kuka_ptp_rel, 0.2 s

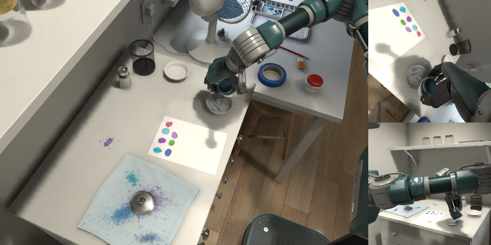R joints 104 63 -107 120 -110 81 -138, 467 -246 83, -27 -32 -91, 94 14 -32, 52, tips 15 12 124, 21 77 125, 4 81 126, -12 78 121, -27 75 109. Torso joints 658. Camera 373 377 816, 19 -52 -84, -92 -38 3

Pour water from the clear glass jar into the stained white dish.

PTP_REL {A1 -0.07, A2 -2.78, A3 -0.53, A4 -0.66, A5 -0.49, A6 2.57, A7 1.09}
GRIP(37.1)
